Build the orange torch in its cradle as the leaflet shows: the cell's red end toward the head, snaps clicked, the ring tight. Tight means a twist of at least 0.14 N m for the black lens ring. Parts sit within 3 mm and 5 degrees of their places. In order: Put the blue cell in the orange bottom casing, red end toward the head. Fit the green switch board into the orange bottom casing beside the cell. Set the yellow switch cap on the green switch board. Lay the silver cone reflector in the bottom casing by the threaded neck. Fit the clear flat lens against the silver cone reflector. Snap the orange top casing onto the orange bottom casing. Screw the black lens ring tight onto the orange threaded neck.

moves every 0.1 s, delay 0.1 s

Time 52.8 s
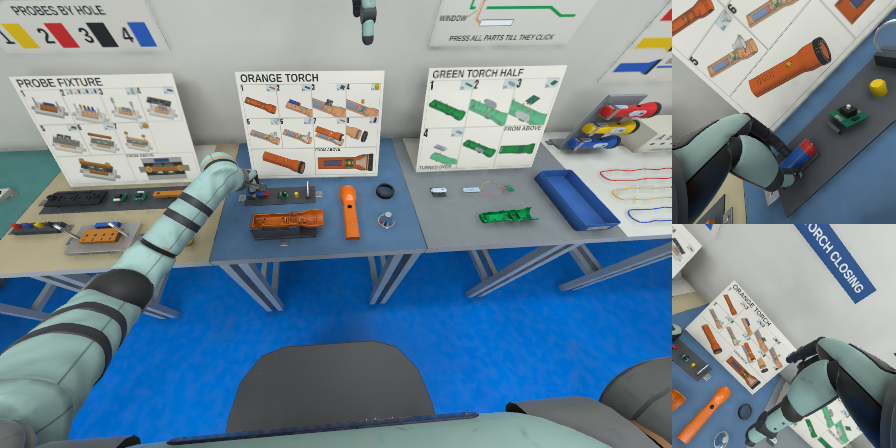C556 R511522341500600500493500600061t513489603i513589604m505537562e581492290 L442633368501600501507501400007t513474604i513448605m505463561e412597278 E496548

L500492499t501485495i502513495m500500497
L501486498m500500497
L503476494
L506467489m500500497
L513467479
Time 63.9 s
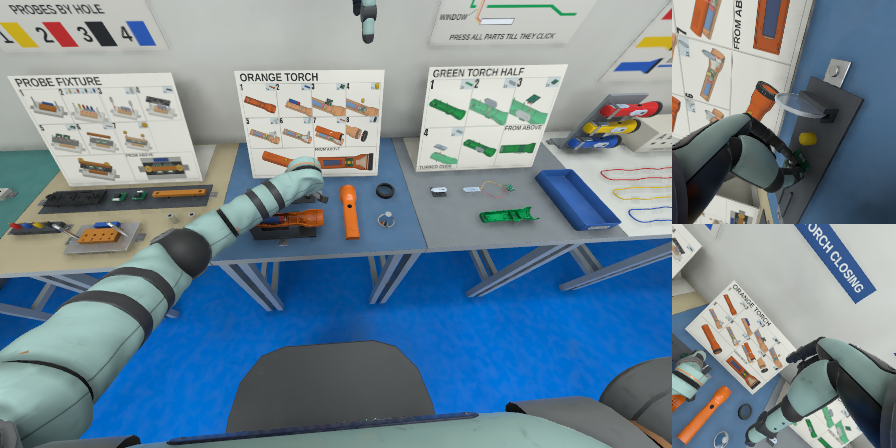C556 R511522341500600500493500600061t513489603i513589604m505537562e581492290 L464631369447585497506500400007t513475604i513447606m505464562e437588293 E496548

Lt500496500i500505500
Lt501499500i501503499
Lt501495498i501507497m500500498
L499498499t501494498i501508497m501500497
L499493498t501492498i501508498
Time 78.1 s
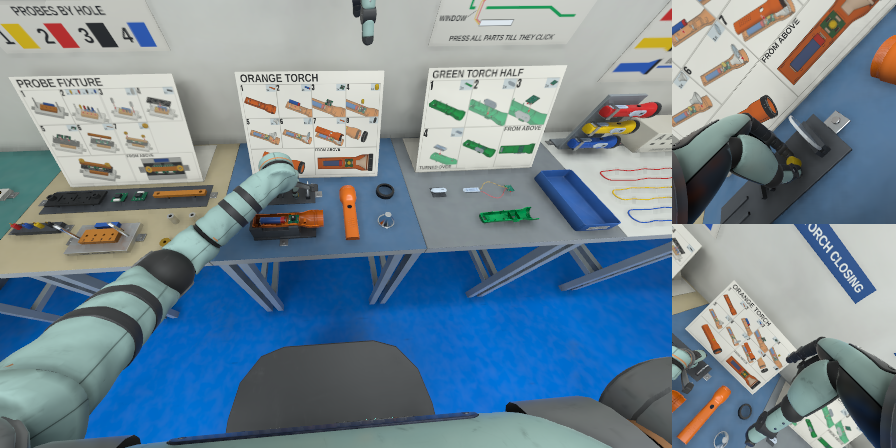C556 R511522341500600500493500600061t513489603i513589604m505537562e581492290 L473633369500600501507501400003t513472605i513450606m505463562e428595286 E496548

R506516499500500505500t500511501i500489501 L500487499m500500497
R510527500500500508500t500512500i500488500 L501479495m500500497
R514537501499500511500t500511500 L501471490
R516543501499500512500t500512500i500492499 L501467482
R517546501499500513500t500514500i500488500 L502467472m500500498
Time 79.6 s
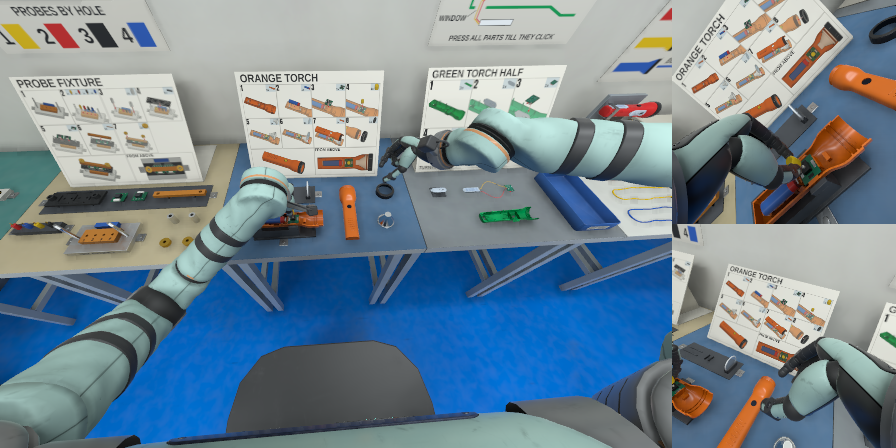C556 R531589344442581495493500600019t513517605i513560605m505537563e621538284 L475615338500600501507501400002t513471604i513451605m505462553e423605275 E496548

R519546501499500513500t499500500i500502500m500500501
R522545502500500513500
R524540502500500512500t500499501
R524534502500500511500i499501501
R519524502500500508500
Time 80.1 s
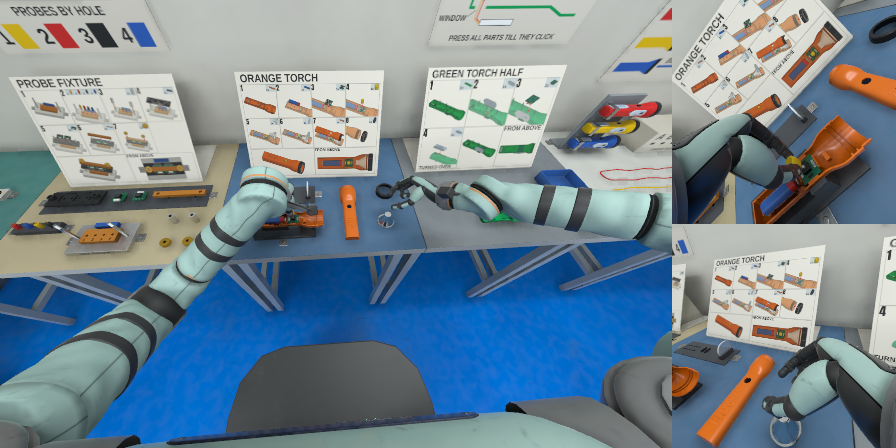C556 R542614346424564494492500600017t512518604i513560605m505537562e625553279 L475615338500600501507501400002t513471604i513451605m505462553e423605275 E496548

R513515501500500505500
R506506499
hold
R499498499 L499498498
hold
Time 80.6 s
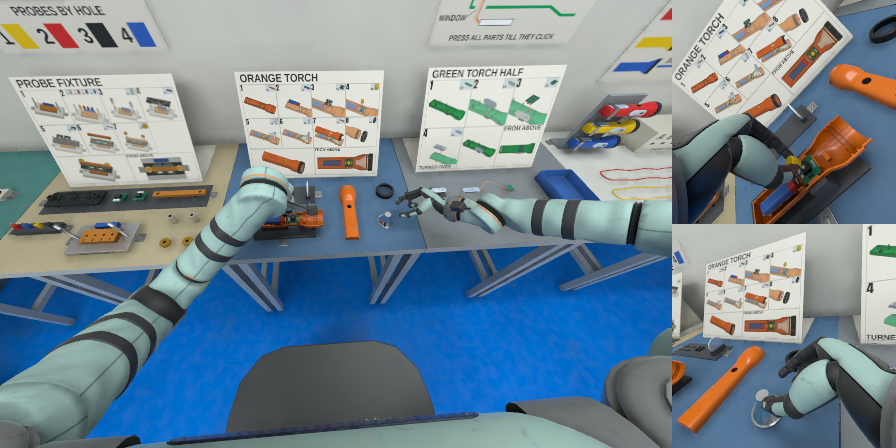C556 R549622346418557493492500600018t513518605i512561606m505537562e624554281 L475615338500600501507501400002t513471604i513451605m505462553e423605275 E496548

hold
hold
R498497499 L499499499
R497496498 L498499499
R498497498
hold
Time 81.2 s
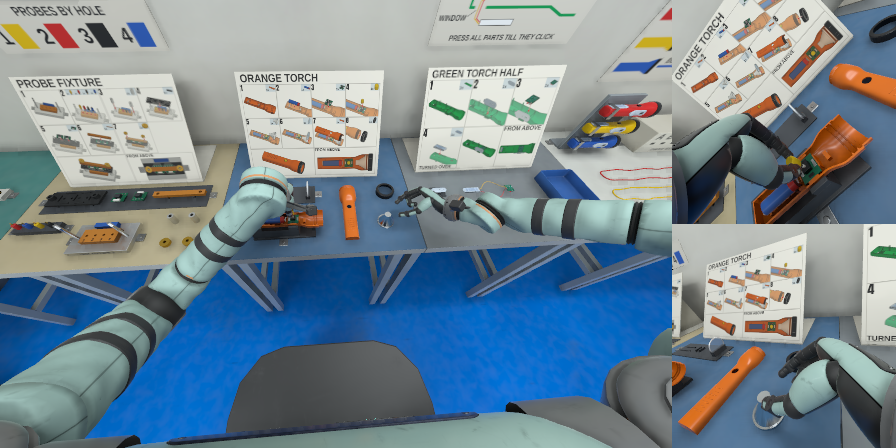C556 R548621346418558494492500600018t513518605i512561606m505537562e624554281 L474615338500600501507501400002t513471604i513451605m505462553e423605274 E496548

hold
L500501498502500501500
L501504497503500501500
L501505498503500501500
L500505499
hold
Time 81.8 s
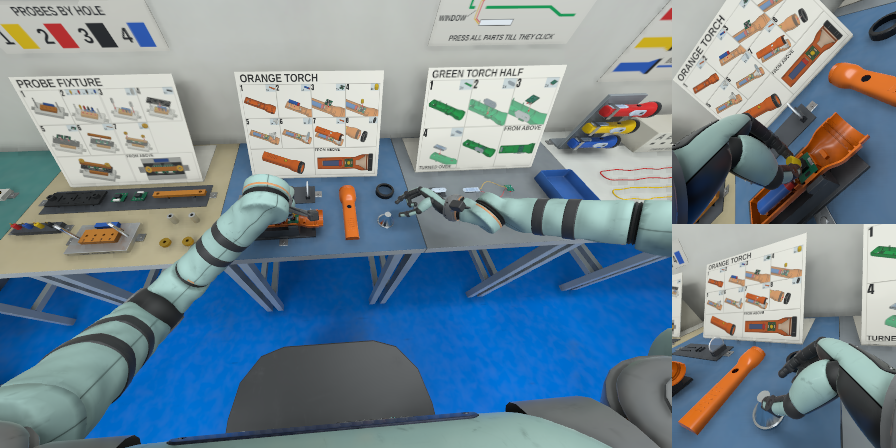C556 R548621346418557494492500600018t513518605i512561606m505537562e624554281 L475617338498600504507504400002t513471604i513451605m505462553e422606273 E496548

hold
hold
L499500499t502487496i503513495
L499502499t502485495i503515494
L499503499i503516494
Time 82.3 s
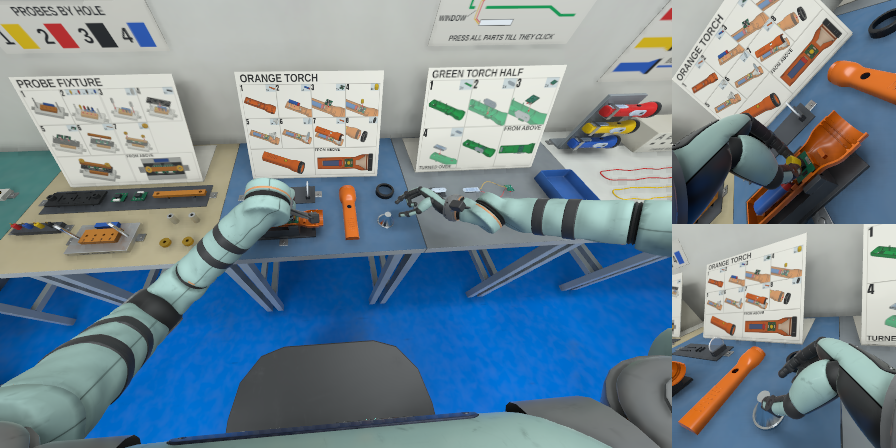C556 R548621346418557494492500600018t513518605i512561606m505537562e624554281 L475618338498600504507504400002t513471604i514451605m505462553e422606273 E496548

L500504499t502485495
hold
L499503499
hold
hold
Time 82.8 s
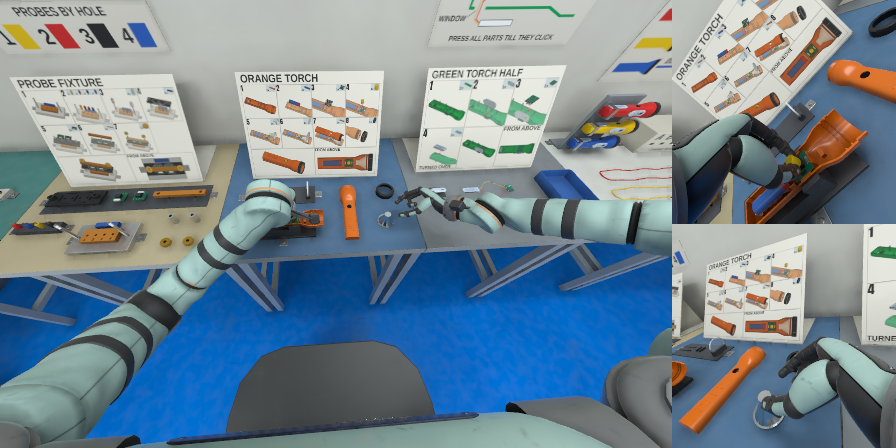C556 R548621346418558494492500600018t513518605i512561606m505537562e624554281 L475619338498600505507505400001t512471604i517452605m505463553e422606273 E496548

R496504499500501500500 L500501499t504486495
R492511499 L500499499t503489497i499512495
R489514499500501500500 Lt501496499i499504499
R488513499 Lt500501500i501500500
R491510498 Lt500501500i502499500
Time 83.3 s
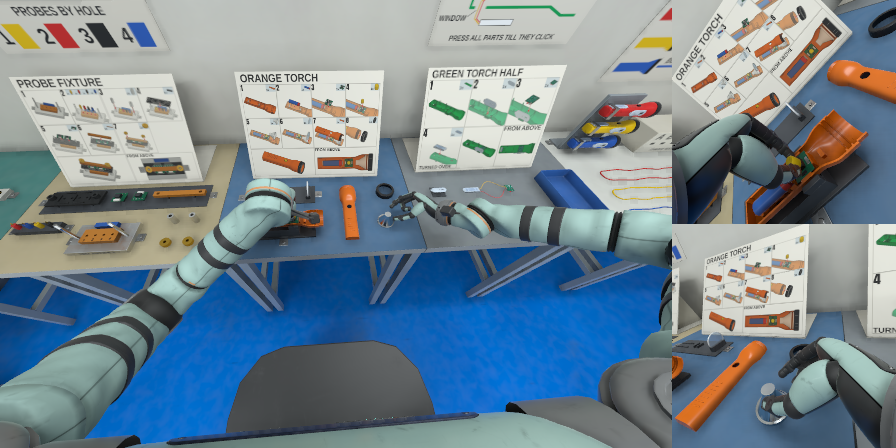C556 R545627346418557494493500600018t513518605i512561606m505537562e623560281 L475619338498600504507504400002t512472604i515451606m505463553e422606273 E496548

R494507498 Lt500501500i501498500
Lt500502500i500498500
R498499499t500505500i500496500 L499497499t501505500i500494500m500500502
Rt500507500i501490500 L499490499t501506500i498494500m500501505
Ri501488500 L496483498t501497500i497502500m500501510
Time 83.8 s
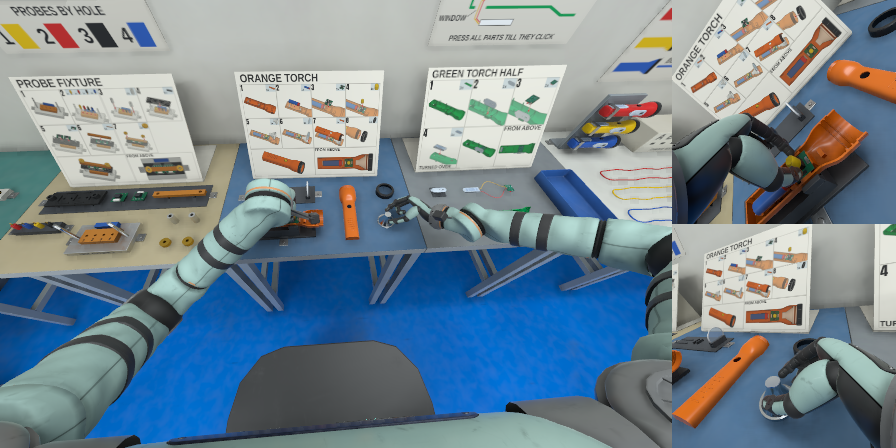C556 R543630346418557494493500600015t513520605i513559606m505537562e622565280 L475618338498600504507504400008t512476604i517447606m505463554e422606273 E496548

Rt500506500i500493500 L483480496t501494499i497506498m500501507
Rt500506499i500495499 L468480494499500500500t500497500i498502499m500500505
Ri500495498 L458483492t500499500i499502500e472495490
Rt501509497i502490497m500500498 L453485491499500499500t500496499i500505499m500499500
Rt501514495i502485494m500500497 L451486490t500499500i500500501m500499500
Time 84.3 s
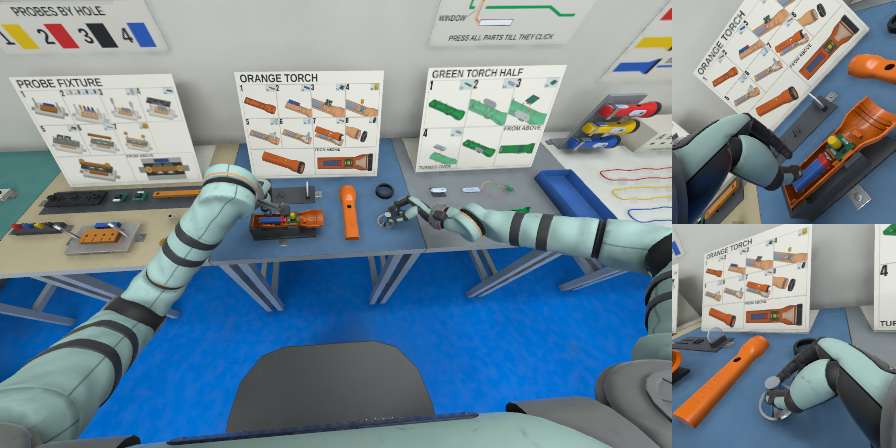C556 R543630346418557494493500600006t513526605i513551606m505537563e622565280 L460609335499600504507504400004t513473604i513449605m505464562e415605271 E496548

R499497499 L451486490499500500500t500498500i500502500
R500493499t501515495i503485495m500500497 L452486491498500500500t500494498i501505498m500500499
R499486499m500500497 L452486491t500500501i500502499m500501500
R494476498500500498500 L452486491i500498501
R487467497500500496500 L453486491499500500500m500500501e477490481
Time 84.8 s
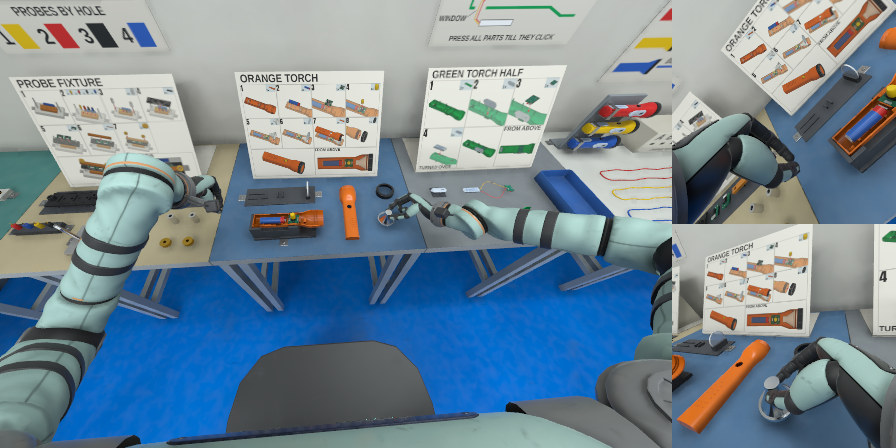C556 R542626346419558495493500600004t512526604i514550606m505537558e623564280 L434602331500600502507502400000t513469604i514454604m505463562e397600260 E496548

R478462496501500492500m500500497e502502496 L455486491e482491483
R471463495501500486500 L460487492499500501500e485491485
R466475495501500480500 L470491494499500501500e490492489
R462489495502500474500t503514495m500500498 L480494496499500500500e494496493
R458495496502500470500 L490496498
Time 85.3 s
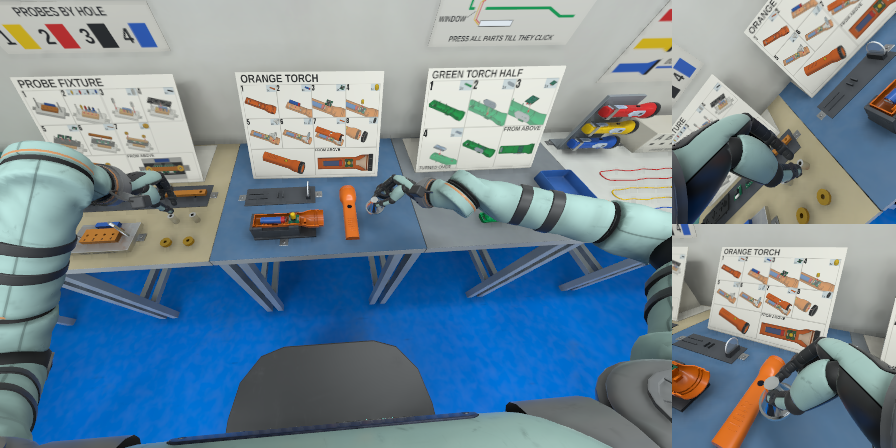C556 R528611344437577496493500600004t512526604i515550606m505537555e621563283 L413596327500600500506500400002t513471605i513450606m505463562e387595250 E496548

R455496495502500467500
R453496494502500466500
R452497493502500466500e414463549
R452498492502500465500e400450537
R454498492502500465500e391447519
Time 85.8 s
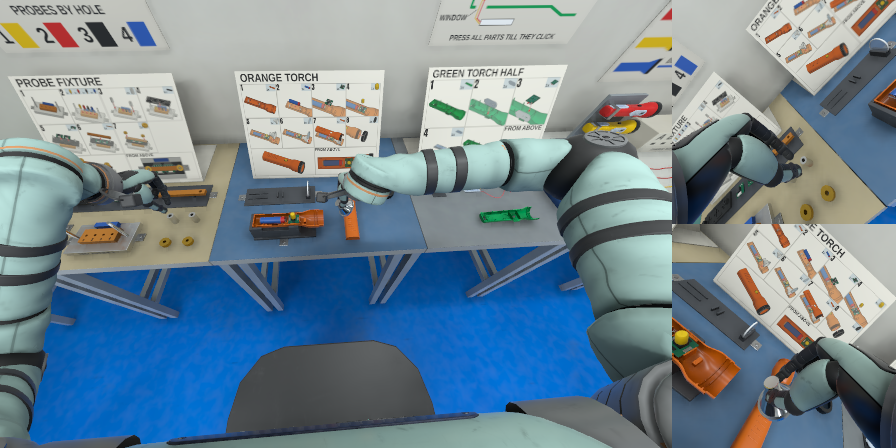C556 R505610341493600499493500600004t513526604i515550606m505537554e588552309 L412595326500600500506500400002t513471605i513450606m505463562e386594249 E496548

R458498493502500468500e393454500
R463500495502501471500e404473486
R468502496502501477500 L502498499
R474507496501500483500
R485512497500499490500
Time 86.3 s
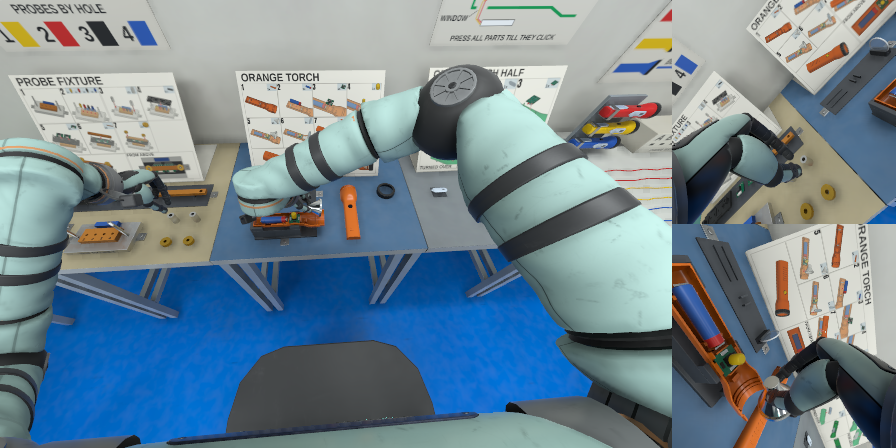C556 R486611339545589503494500600004t513526604i515550606m505537554e536534309 L412596326500600500506500400002t513471605i513450606m505463562e388594250 E496548

R495514498t503514496m500501499
R500509499
hold
hold
hold
